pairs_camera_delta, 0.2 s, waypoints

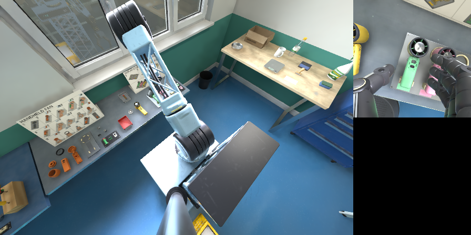R -224 -248 1159, -22 25 94, 54 -77 33, 75, tips 0 -50 176, 30 48 178, 0 48 178, -30 48 178. Camera 1026, 0 -48 -88

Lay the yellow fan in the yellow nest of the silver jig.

position x=-36 y=+25 z=-13 rotation rx=+1.3 ry=-8.4 rz=-1.2 grip=+1 thumb thumb_x=+0 thumb_y=-1 thumb_z=+0 index index_x=+0 index_y=+0 index_z=+0 middle middle_x=+0 middle_y=+0 middle_z=+0 ring ring_x=+0 ring_y=+0 ring_z=+0
